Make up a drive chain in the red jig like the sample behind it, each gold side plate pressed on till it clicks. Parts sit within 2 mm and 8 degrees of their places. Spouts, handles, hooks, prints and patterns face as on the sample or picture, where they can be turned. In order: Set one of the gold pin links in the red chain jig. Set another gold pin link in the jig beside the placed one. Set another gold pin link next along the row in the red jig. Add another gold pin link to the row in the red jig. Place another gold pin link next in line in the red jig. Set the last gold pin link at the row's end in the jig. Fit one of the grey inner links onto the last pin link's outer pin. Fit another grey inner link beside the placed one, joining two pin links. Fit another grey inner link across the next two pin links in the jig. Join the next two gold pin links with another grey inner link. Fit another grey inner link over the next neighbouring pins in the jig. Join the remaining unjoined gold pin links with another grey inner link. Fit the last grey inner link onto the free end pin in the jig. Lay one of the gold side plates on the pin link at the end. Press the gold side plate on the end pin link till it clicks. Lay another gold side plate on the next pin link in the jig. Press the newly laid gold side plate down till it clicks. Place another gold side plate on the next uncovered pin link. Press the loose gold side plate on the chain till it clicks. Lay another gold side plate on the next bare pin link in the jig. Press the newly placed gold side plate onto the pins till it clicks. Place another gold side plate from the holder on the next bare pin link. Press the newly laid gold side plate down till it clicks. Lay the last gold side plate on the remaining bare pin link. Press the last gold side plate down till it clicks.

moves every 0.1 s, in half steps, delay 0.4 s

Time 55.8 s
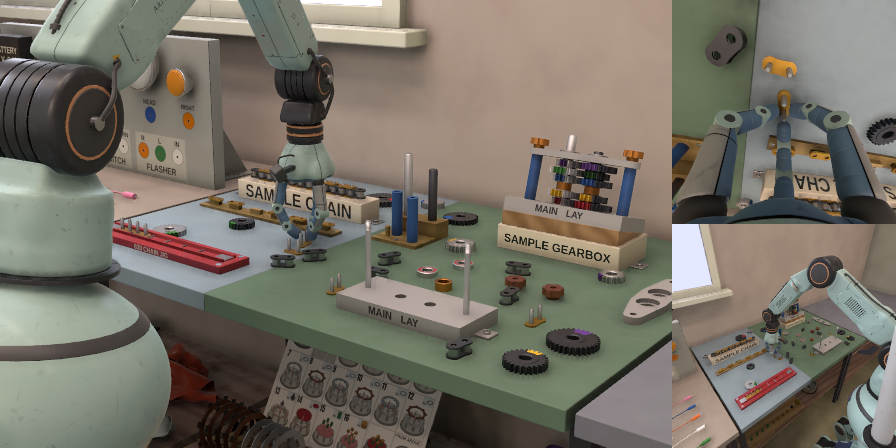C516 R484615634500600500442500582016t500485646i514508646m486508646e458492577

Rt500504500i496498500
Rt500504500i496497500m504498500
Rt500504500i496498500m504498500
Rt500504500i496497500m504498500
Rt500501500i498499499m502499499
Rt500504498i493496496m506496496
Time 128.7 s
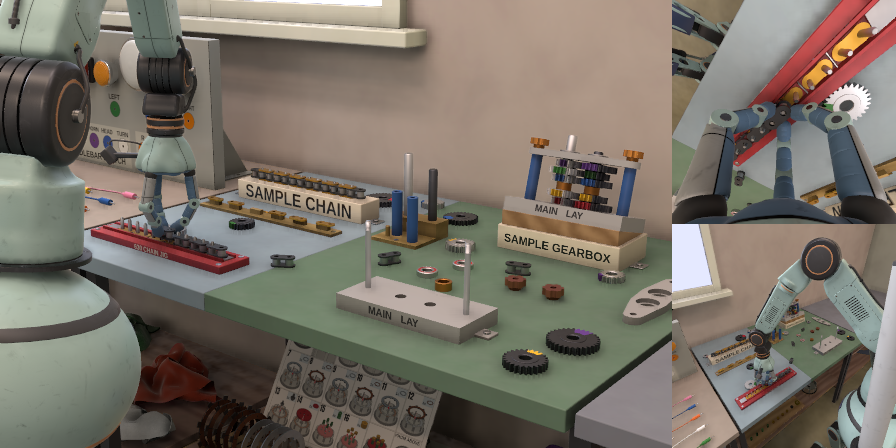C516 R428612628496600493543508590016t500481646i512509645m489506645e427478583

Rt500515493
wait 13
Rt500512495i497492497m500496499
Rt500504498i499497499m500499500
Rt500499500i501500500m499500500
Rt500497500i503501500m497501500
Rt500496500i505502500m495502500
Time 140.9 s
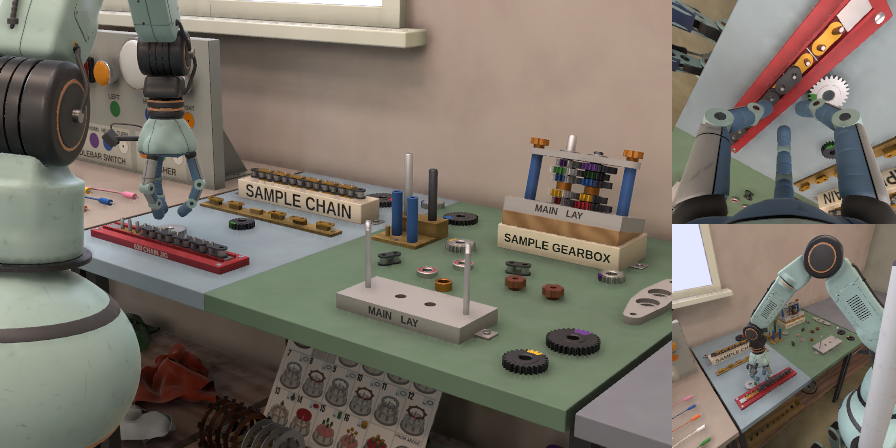C516 R431604631498600493541507591031t500476646i520512646m480511646e426476581

R599502474504468498500
R600502473501468498500
R602504471501468498500
R600504473503468500500
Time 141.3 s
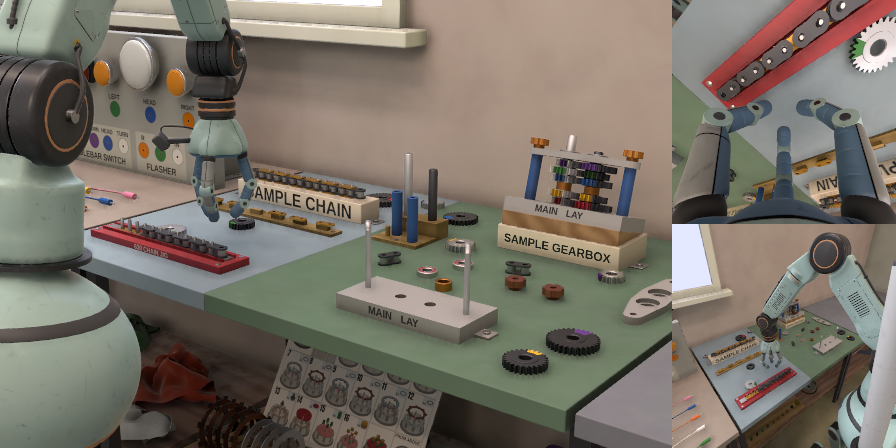C516 R453604625499600494518506598033t500475646i521513647m479512647e435475577

R602504471503468500500
R599504472501468498500
R598504473501468498500
R599504474503468500500
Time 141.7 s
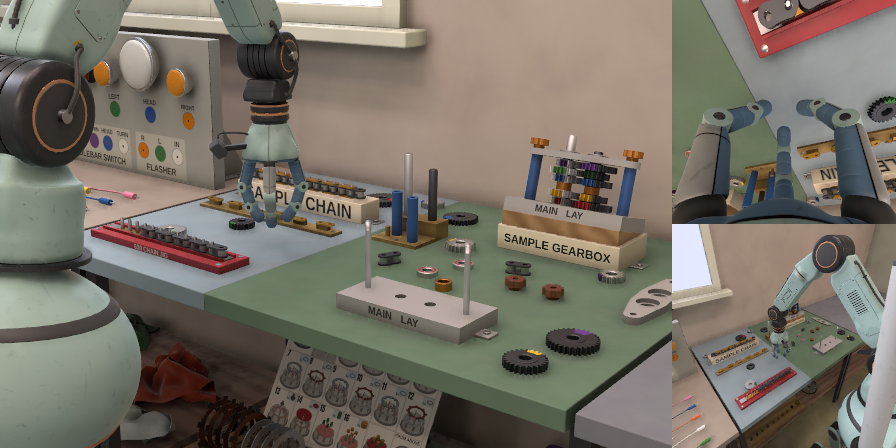C516 R474605620500600497494503600033t500475646i521513647m479512647e445476574

R599506472503468500500
R592512474503472500500
R576516479501480498500
R550520487
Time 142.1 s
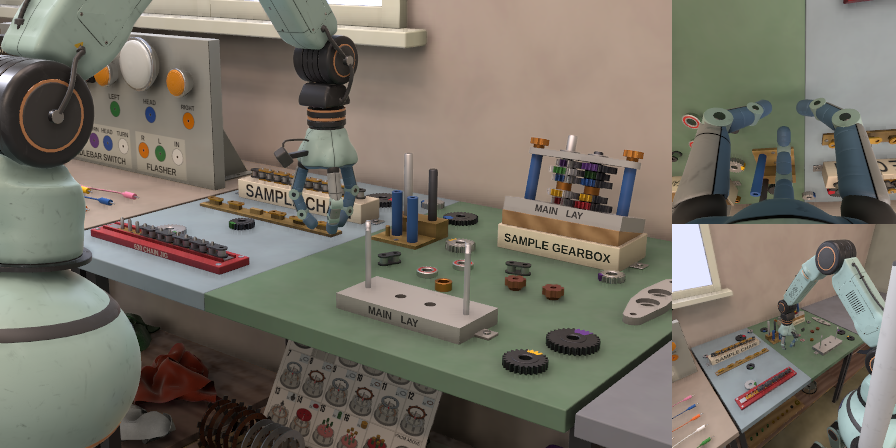C516 R496606614500600498470501595033t500475646i521513647m479512647e455480571

R522518494
R507508498500500500500
hold
R500500500
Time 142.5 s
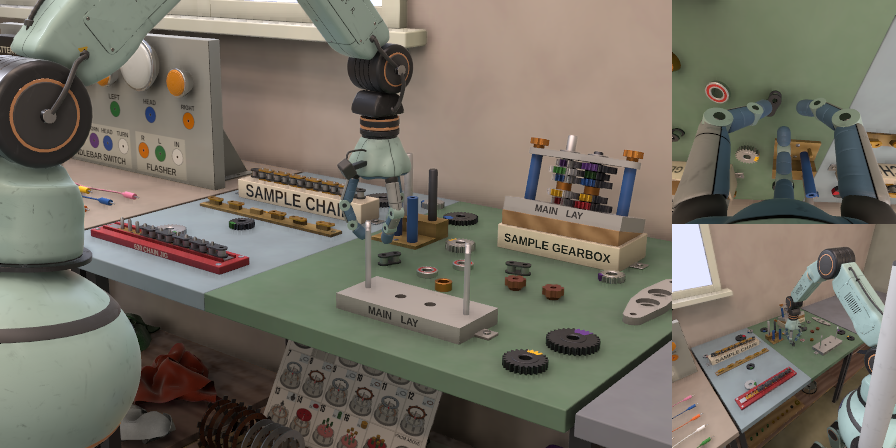C516 R515608609500600500454500589033t500475646i521513647m479512647e465486569

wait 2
R500512500500498500500
R500524500
R500530500
R500526500
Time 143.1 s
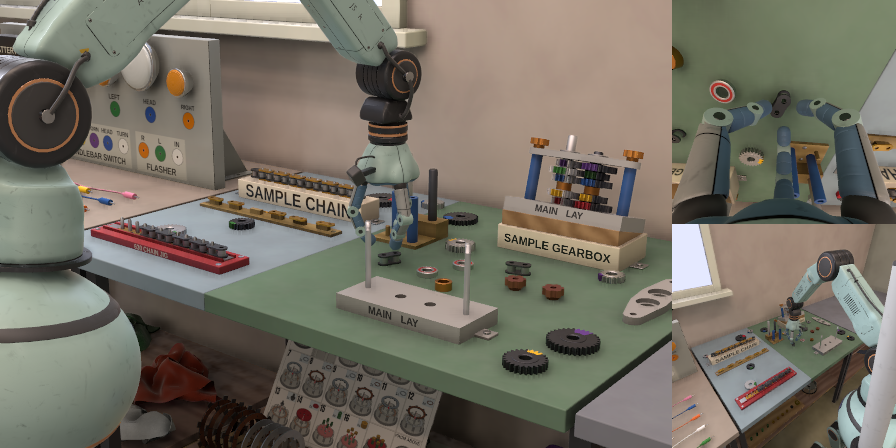C516 R516610609500600500454500589033t500475646i521513647m479512647e467489569

R500516500
hold
hold
hold
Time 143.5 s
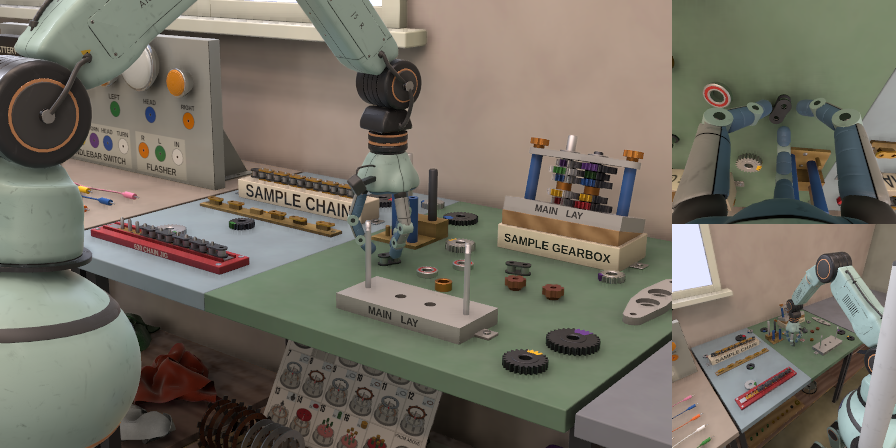C516 R516614609500600500453500588033t500475646i521513647m479512647e469491570

Rt500504500i495497500m505497500
hold
Rt500504500i495497500m505497500
Rt500504501i495497500m505497500
Rt500502500i495497499m503499499
